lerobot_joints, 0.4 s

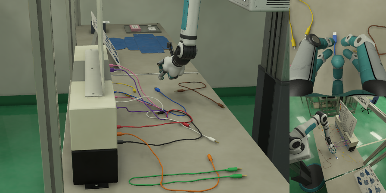R joints -32 73 101 -69 51 -43, 478 47 98, 21 -73 -65, -71 35 -61, 28, tips 0 -25 147, 24 -8 146, 12 17 146, 13 -17 93, -20 -6 147. Torso joints 970. Base. Camera 815 1959 716, -12 -93 -35, -99 12 0
{"j1.pos": -32.0, "j2.pos": 73.3, "j3.pos": 100.8, "j4.pos": -69.2, "j5.pos": 50.9, "j6.pos": -43.4, "grip.pos": 18, "thumb_x.pos": 0.0, "thumb_y.pos": -24.6, "thumb_z.pos": 146.6, "index_x.pos": 23.6, "index_y.pos": -8.0, "index_z.pos": 146.3, "middle_x.pos": 11.9, "middle_y.pos": 16.5, "middle_z.pos": 146.4, "ring_x.pos": 12.7, "ring_y.pos": -17.2, "ring_z.pos": 93.3, "little_x.pos": -19.8, "little_y.pos": -6.2, "little_z.pos": 146.9, "t1.pos": 970.3, "forward.pos": 0.0, "left.pos": 0.0, "turn_left.pos": 0.0}

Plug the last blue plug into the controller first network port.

{"j1.pos": -31.0, "j2.pos": 79.8, "j3.pos": 93.8, "j4.pos": -70.1, "j5.pos": 50.9, "j6.pos": -43.8, "grip.pos": 18, "thumb_x.pos": 0.0, "thumb_y.pos": -24.7, "thumb_z.pos": 147.3, "index_x.pos": 23.7, "index_y.pos": -8.1, "index_z.pos": 146.3, "middle_x.pos": 11.8, "middle_y.pos": 16.6, "middle_z.pos": 146.4, "ring_x.pos": 12.5, "ring_y.pos": -17.3, "ring_z.pos": 93.7, "little_x.pos": -19.8, "little_y.pos": -6.1, "little_z.pos": 146.9, "t1.pos": 970.4, "forward.pos": 0.0, "left.pos": 0.0, "turn_left.pos": 0.0}
